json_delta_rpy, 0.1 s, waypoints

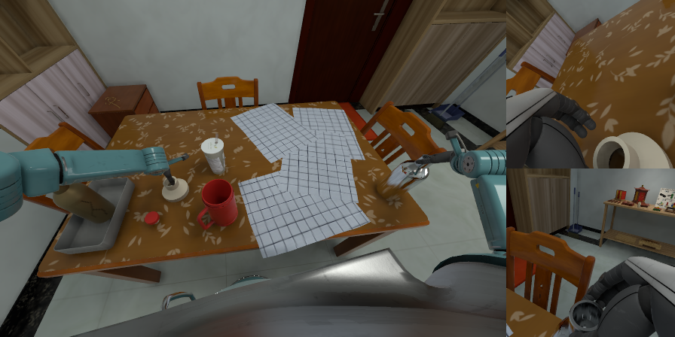R 358 -700 228, 57 2 -82, 3 -100 0, 34, tips 15 22 124, 21 70 125, 4 72 125. L 581 237 115, 0 0 -100, -82 -57 0, 63, tips 15 -7 125, 21 -86 126, 4 -86 125. Base. Head -13 52. Camera 116 -17 679, 60 -14 -79, -22 -97 0

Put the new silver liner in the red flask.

{"right": {"position": {"x": 6.9, "y": 24.3, "z": 42.5}, "rotation": {"roll": -0.1, "pitch": -0.3, "yaw": 5.5}, "grip": 0.20, "thumb": {"thumb_x": 2.3, "thumb_y": 23.5, "thumb_z": -6.8}, "index": {"index_x": -1.0, "index_y": -16.0, "index_z": -4.0}, "middle": {"middle_x": 1.0, "middle_y": -9.0, "middle_z": -3.0}}, "left": {"position": {"x": 0.3, "y": -0.2, "z": 0.8}, "rotation": {"roll": -0.1, "pitch": 0.1, "yaw": 0.4}, "grip": 0.67, "thumb": {"thumb_x": 0.1, "thumb_y": -0.1, "thumb_z": 0.0}, "index": {"index_x": 0.0, "index_y": 0.1, "index_z": 0.0}, "middle": {"middle_x": 0.1, "middle_y": 0.1, "middle_z": 0.0}}, "base": {"forward": 0.1, "left": -0.3, "turn_left": 0.0}, "head": {"pan": 0.4, "tilt": -0.1}}
